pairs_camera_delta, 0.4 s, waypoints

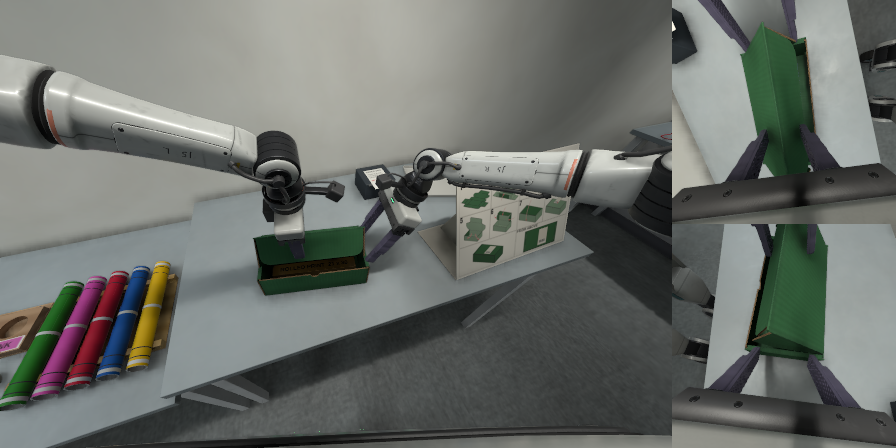R 85 51 609, -43 66 62, -13 -73 68, 88. L -89 41 535, -3 50 87, 13 86 -49, 58. Base. Camera 573, 0 -68 -73

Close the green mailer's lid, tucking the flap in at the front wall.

R: position x=+1 y=+12 z=+13 rotation rx=+0.5 ry=+0.8 rz=-1.2 grip=+1 | L: position x=-1 y=+7 z=+8 rotation rx=+2.1 ry=-0.7 rz=+0.0 grip=-2 | base forward=+0 left=+0 turn_left=+0.0
